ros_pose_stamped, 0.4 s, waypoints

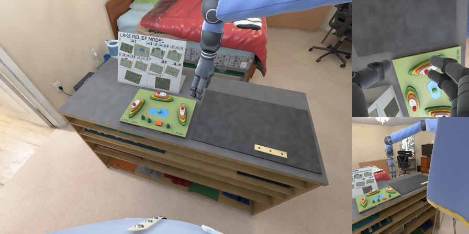R 743 9 175, -2 1 -100, -93 36 2, 70, tips 0 -47 175, 15 45 177, -15 45 177. Base. Camera 132 11 717, 61 13 -78, 20 -98 0
pose: {position: {x: 0.7431, y: 0.0089, z: 0.1755}, orientation: {x: 0.568, y: -0.823, z: -0.011, w: 0.003}}
gripper: {position: 0.0696}
thumb: {thumb_x: 0.0000, thumb_y: -0.0467, thumb_z: 0.1750}
index: {index_x: 0.0152, index_y: 0.0454, index_z: 0.1767}
middle: {middle_x: -0.0152, middle_y: 0.0454, middle_z: 0.1768}
base: {forward: 0.0000, left: 0.0000, turn_left: 0.000}

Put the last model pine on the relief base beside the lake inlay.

finished: true
